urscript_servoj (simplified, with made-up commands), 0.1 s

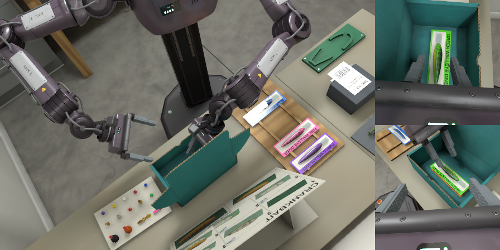R joints 38 93 -51 117 -36 30 -124, 449 -251 167, 29 73 -61, 93 -37 0, 110. L joints 56 14 -63 84 -59 -23 -121, 523 -141 90, 22 -61 -77, -96 -29 -4, 44. Torso joints 761. Base. Camera 924 -131 1067, -47 1 -88, 34 92 -17
right: servoj([0.6643, 1.6188, -0.8960, 2.0390, -0.6254, 0.5226, -2.1611])
right: rq_move(0)
left: servoj([0.9730, 0.2450, -1.1064, 1.4668, -1.0256, -0.4091, -2.1050])
left: rq_move(153)
set_torso([0.761])
set_base([0.000, 0.000, 0.0000])

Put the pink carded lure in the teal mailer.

right: servoj([0.6647, 1.6184, -0.8954, 2.0403, -0.6262, 0.5208, -2.1600])
left: servoj([0.9602, 0.3686, -1.0595, 1.6171, -1.0956, -0.3855, -2.0450])
set_base([0.000, 0.000, 0.0002])
